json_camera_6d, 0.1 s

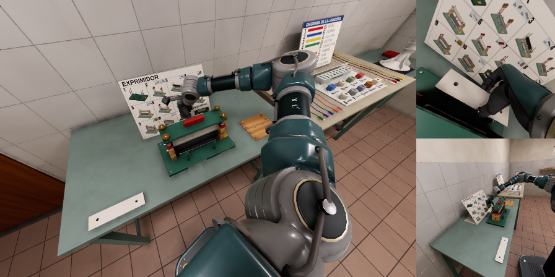R -117 -105 715, 5 71 70, -50 -59 63, 46, tips 12 -8 123, 20 53 124, 4 52 123, -10 40 66, -22 39 59. Base. Head -43 52. Camera 605, 0 -62 -79
{"arm": {"position": [-0.117, -0.105, 0.715], "rotation": [-0.867, 0.381, -0.322, -0.496, -0.595, 0.632], "gripper": 0.046, "thumb": [0.012, -0.008, 0.123], "index": [0.020, 0.053, 0.124], "middle": [0.004, 0.052, 0.123], "ring": [-0.010, 0.040, 0.066], "little": [-0.022, 0.039, 0.059]}, "base": [0.000, 0.000, 0.000], "head": [-0.751, 0.900]}

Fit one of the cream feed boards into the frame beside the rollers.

{"arm": {"position": [-0.107, -0.091, 0.707], "rotation": [-0.867, 0.383, -0.319, -0.496, -0.600, 0.628], "gripper": 0.031, "thumb": [0.012, 0.002, 0.125], "index": [0.020, 0.048, 0.123], "middle": [0.004, 0.048, 0.121], "ring": [-0.010, 0.040, 0.066], "little": [-0.021, 0.039, 0.060]}, "base": [0.000, 0.000, 0.000], "head": [-0.750, 0.900]}
